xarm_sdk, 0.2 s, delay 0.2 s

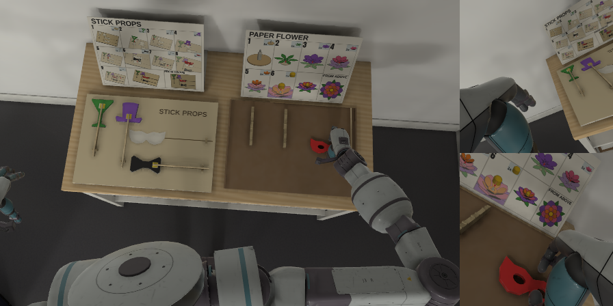R 491 -630 27, 0 1 -100, 95 -32 0, 20, tips 24 30 134, 25 87 135, 9 54 93. L 403 465 271, 0 0 -100, -100 0 0, 119, tips 21 14 152, 30 -130 154, 6 -130 154. Base. Camera 162 -167 1504, 23 -4 -97, -13 -99 1
right.set_servo_cartesian([490.7, -629.7, 27.1, 180.0, -0.4, 71.5])
right.set_gripper_position(145)
right.move_thumb(23.9, 29.5, 133.6)
right.move_index(25.1, 86.5, 135.4)
right.move_middle(8.9, 54.0, 93.0)
left.set_servo_cartesian([403.2, 464.8, 271.1, -179.9, 0.2, -90.1])
left.set_gripper_position(850)
left.move_thumb(21.4, 13.5, 151.9)
left.move_index(29.9, -129.6, 153.6)
left.move_middle(5.8, -130.1, 154.5)
base.move(0.0, 0.0, 0.0)

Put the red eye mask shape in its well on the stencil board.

right.set_servo_cartesian([490.6, -628.4, 18.3, 180.4, 0.2, 71.5])
right.set_gripper_position(148)
right.move_thumb(23.9, 29.3, 133.6)
right.move_index(25.3, 87.0, 135.7)
right.move_middle(8.9, 54.0, 93.1)
left.set_servo_cartesian([403.4, 464.7, 271.0, -179.9, 0.2, -90.1])
